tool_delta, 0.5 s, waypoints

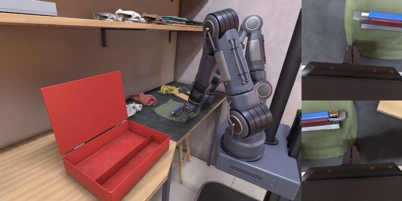R 324 450 1004, -26 95 20, 61 0 79, 2. L 200 450 844, -26 95 20, 60 0 80, 2. Base. Camera 471, 1 38 93, 100 -2 0

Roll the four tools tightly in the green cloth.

R533499477500473500501 L532496477501473500501 B500500500
